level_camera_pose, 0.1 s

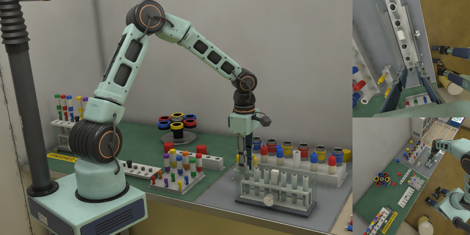R 175 660 1416, 0 100 0, -53 0 -85, 27. Base. Camera 1640, -2 32 95, 100 7 0
R544665604500600500447500415027 B500500500

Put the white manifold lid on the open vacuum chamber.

R544664604
